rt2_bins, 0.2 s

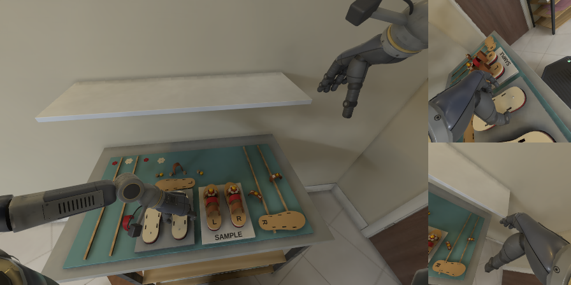R 483 -256 480, 0 0 -100, 100 0 0, 96, tips 15 -12 123, 21 106 124, 4 106 125, -13 107 122, -28 104 102. L 356 133 67, 0 0 -100, -16 99 0, 44, tips 15 -5 122, 15 -86 121, 7 -44 74, -10 -40 66, -21 -39 59. Base. Camera 116 4 669, 73 4 -68, 5 -100 0

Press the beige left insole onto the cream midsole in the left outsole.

0 128 128 128 128 128 128 0 128 128 128 128 128 128 128 128 128 128 128 128 128 128 128 144 131 135 128 128 129 180 129 121 119 129 133 123 128 128 128 128 128 128 128 128 128 128 128 128
